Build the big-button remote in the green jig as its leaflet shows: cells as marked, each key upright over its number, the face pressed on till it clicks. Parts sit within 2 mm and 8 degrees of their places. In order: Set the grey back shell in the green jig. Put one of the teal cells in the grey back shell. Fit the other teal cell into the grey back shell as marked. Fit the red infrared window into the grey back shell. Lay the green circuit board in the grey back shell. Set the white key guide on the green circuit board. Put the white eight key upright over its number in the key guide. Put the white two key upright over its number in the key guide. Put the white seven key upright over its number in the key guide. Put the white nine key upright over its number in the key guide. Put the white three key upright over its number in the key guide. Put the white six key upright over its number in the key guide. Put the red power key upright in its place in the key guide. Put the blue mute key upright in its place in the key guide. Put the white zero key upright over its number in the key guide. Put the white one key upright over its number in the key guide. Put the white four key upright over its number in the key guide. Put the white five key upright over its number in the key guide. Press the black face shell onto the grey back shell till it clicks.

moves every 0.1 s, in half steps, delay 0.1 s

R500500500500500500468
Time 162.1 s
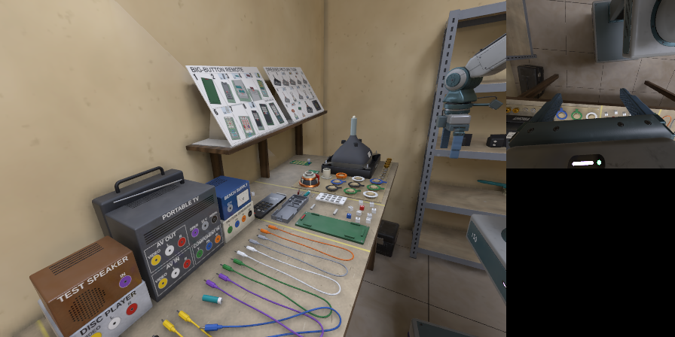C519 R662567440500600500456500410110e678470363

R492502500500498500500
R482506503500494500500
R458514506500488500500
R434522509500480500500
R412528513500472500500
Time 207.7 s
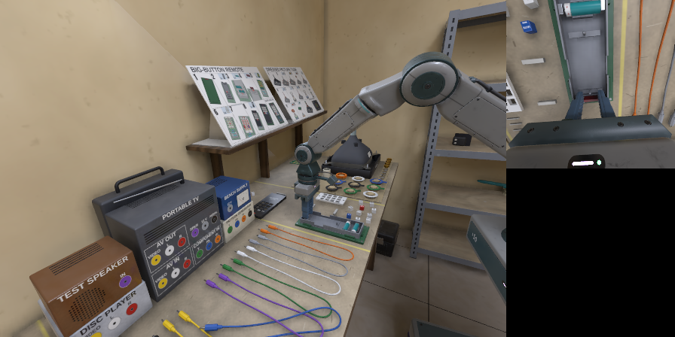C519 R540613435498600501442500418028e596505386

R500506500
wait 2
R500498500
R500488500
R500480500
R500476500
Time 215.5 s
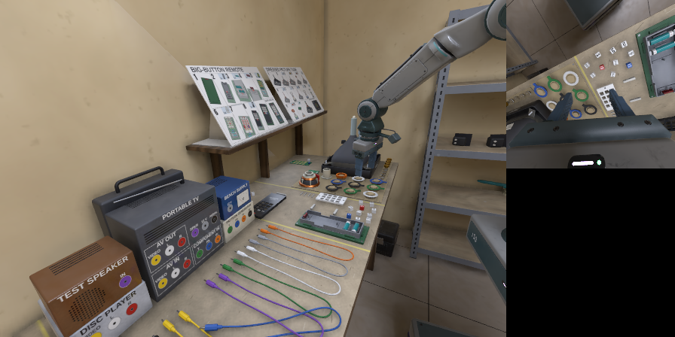C519 R603580454505598518415513449069e636475377

R605450532508518500500
R605450532510518499500
R603450533511518501500
R605450532509518502500
R605450532509518502500
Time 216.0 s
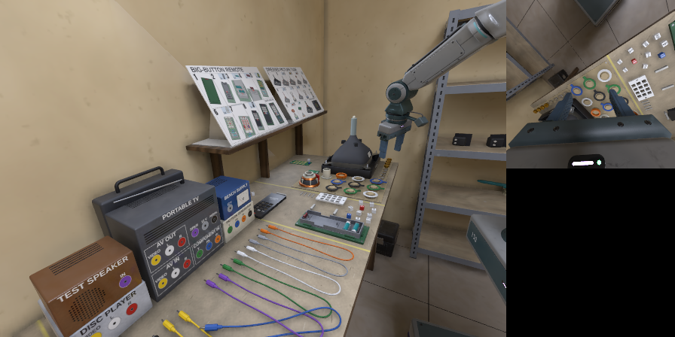C519 R629568462507597525408516464069e655470374

R603452533509518502500
R598454530511518501500
R589456528509516502500
R566468521506512500500
R544480515504508501500
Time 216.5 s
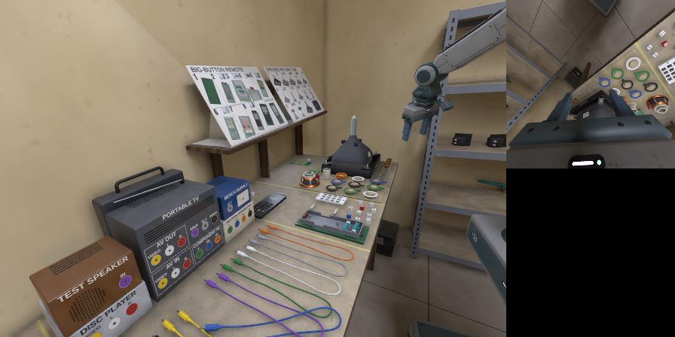C519 R654556469509595531404516479069e668469371

R519490507
hold
hold
hold
hold
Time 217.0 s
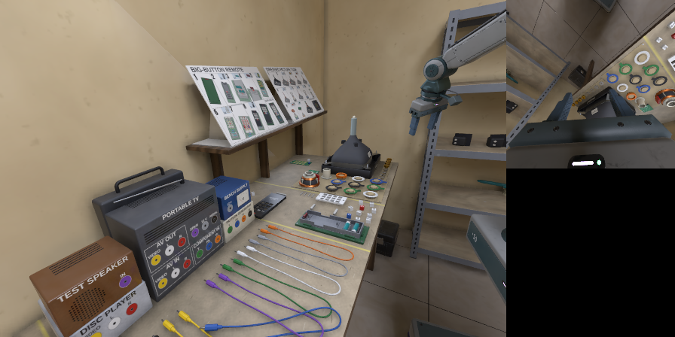C519 R658554470509594532403516481069e669469370

hold
B501500503
B503500509
B506500517
B509500525
R498500501 B512500531
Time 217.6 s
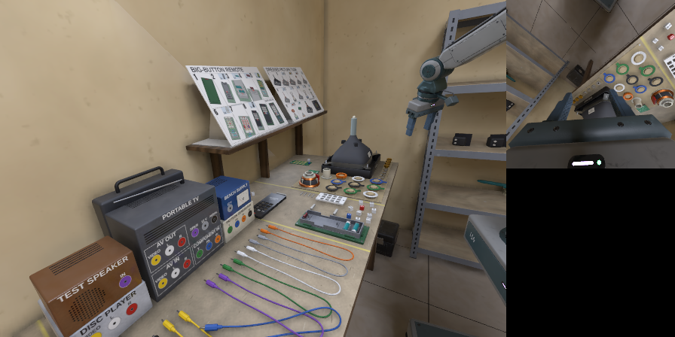C519 R652554470508594532404516478069e666469371

B515500538
B517501544
R498500499 B520501550
B522501555
B524501560
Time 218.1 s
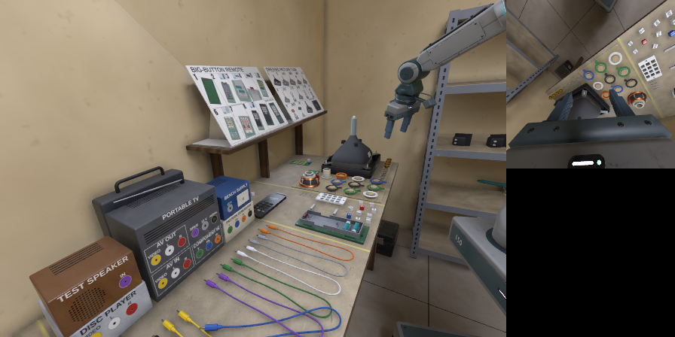C519 R626554467503594533408516463069e656469371

B525502567
B527502572
B529502576
R498500501 B531502578
B532503583
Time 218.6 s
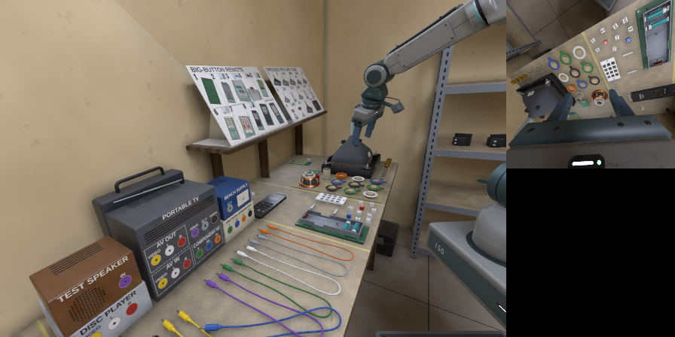C519 R587554455495594533420516442069e640469370

B534503586
B535503588
B535503589
B535503592
B536503593
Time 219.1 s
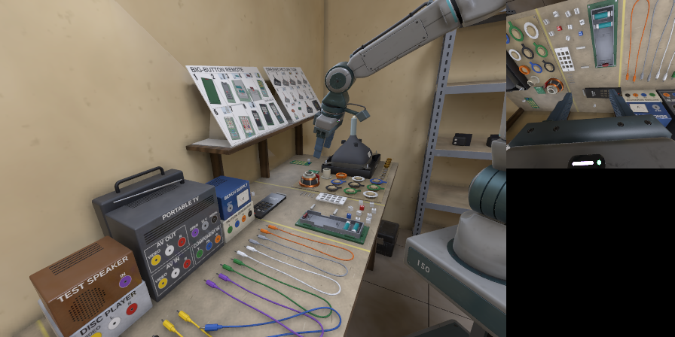C519 R545554427485594530442516420069e621469362

R499500498 B536503592
B536504592
B536504592
B536504590
R500500500 B535503586
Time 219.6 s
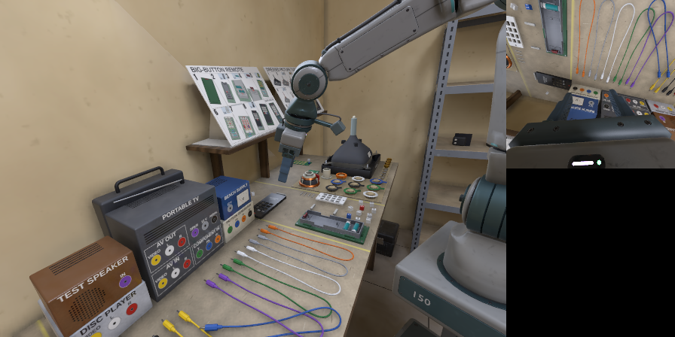C519 R512554385477594523470516406069e605469348

B533503584
B532503582
B531503581
B530503576
B528503571
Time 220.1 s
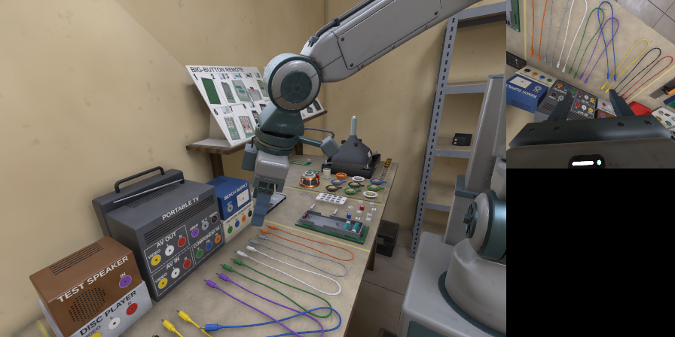C519 R495554341471594516498516401069e595469331

B527502566
B525502561
R501500502 B523502556
B520502552
B517502546
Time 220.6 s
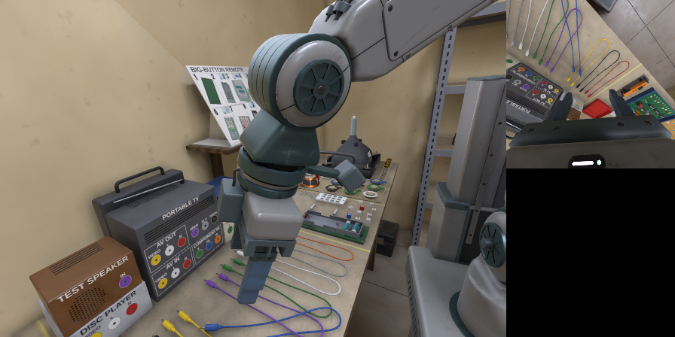C519 R491554306468594509519516403069e591469318

B515502540
B513502534
B510501527
B507501519
R499500502 B504501513
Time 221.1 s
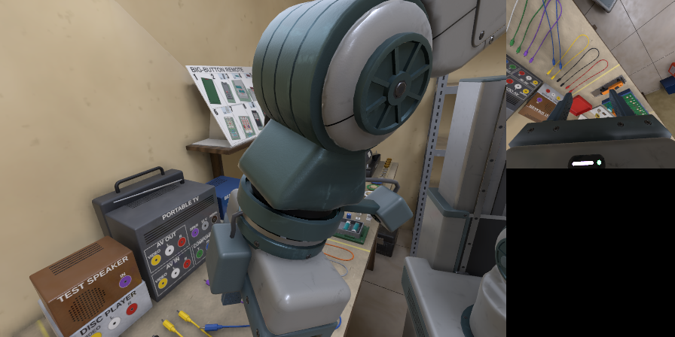C519 R492554288467594506529516406069e590469311

R499500502
B497501503
B491501499
B483501495
B475501493
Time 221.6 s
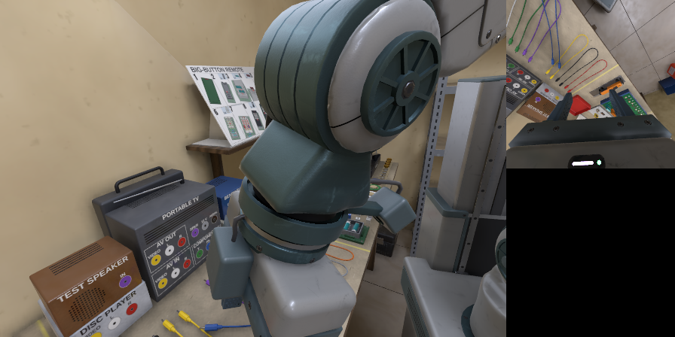C519 R492554292467594506529516406069e591469313

B468501493
B461501493
B454501489
B448501486
B443501483
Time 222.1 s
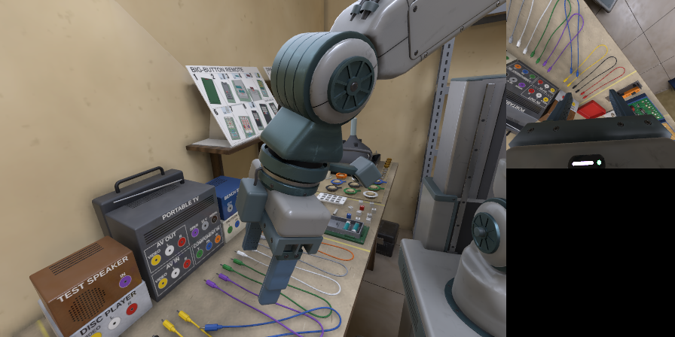C519 R498554318468594508523516404069e597469333

B438501480
B433501477
B429501475
R501500502 B426501473
B424501471
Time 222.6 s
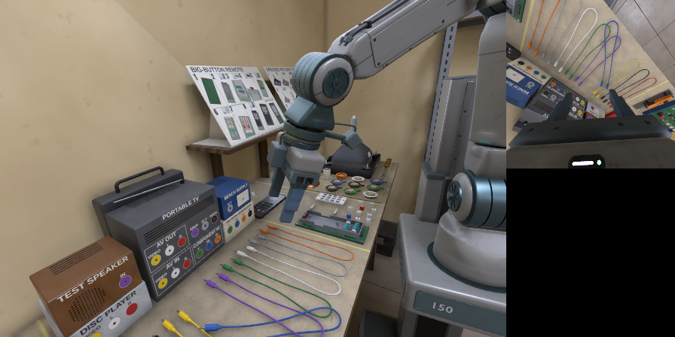C519 R511554359469594511513516402069e611469364

B422501469
B421501468
B421501466
B422501465
B423501465
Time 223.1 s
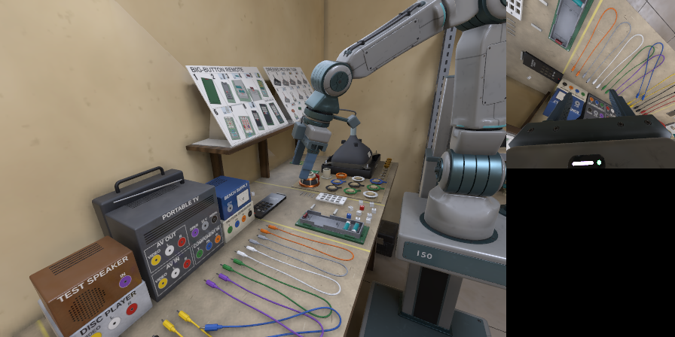C519 R530555405470594514502516401069e631469399

B425501465
B428501466
B432501467
B436501470
B441501472
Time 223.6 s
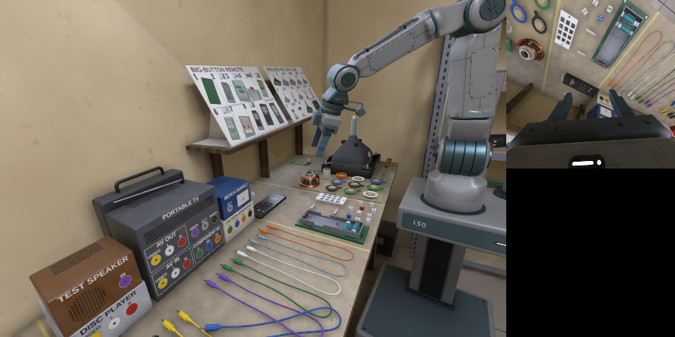C519 R553554446472594518491516402069e652469429

B446501475
B452501478
B458501481
B465500484
R499500498 B472500488
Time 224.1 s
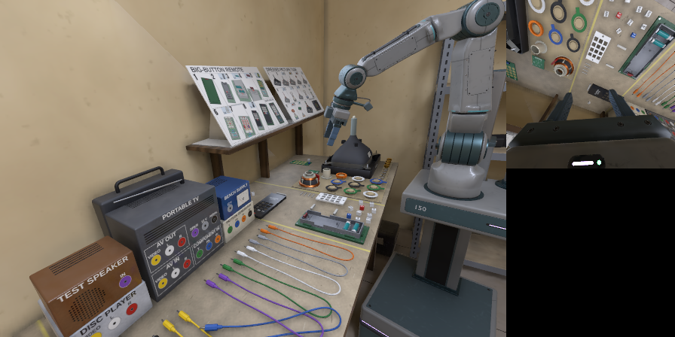C519 R570554471473594520484516403069e667469447

B480500492
B488500493
hold
hold
hold
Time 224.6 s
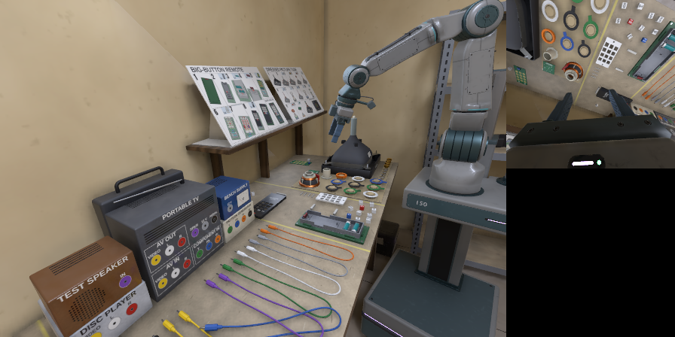C519 R574554477474594520482516403069e671469451

hold
hold
hold
R500508500e500508500
R500520500e500520500
R500532500e500534500
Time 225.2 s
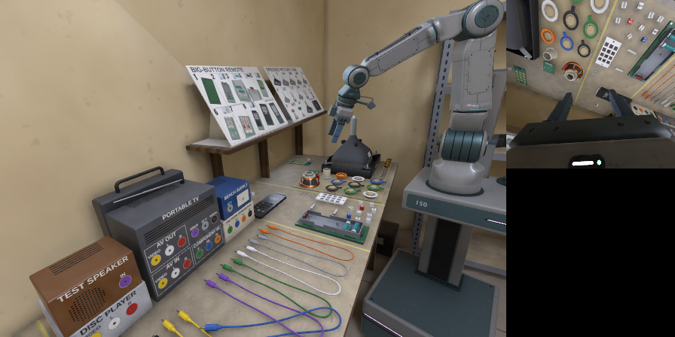C519 R574556477474594520482516403069e671471451

R500542500e500542500
R500554500e497546497
R500558500e495546495
R500552500e497546497
R500544500e500546500
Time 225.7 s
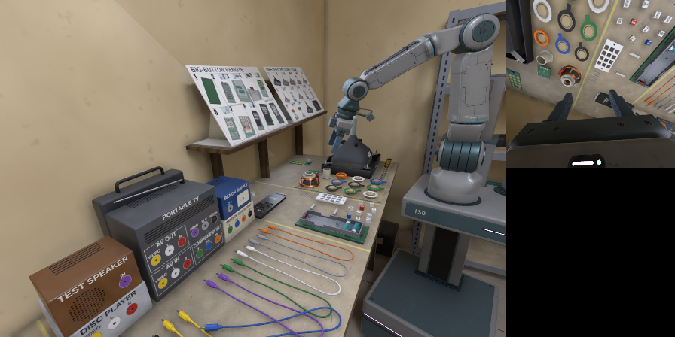C519 R574568477474594520482516403069e670482450

R500544500e501546502
R500544500e500546500
R500546500e500546500
R501546502e500546500
R500544500e501546502
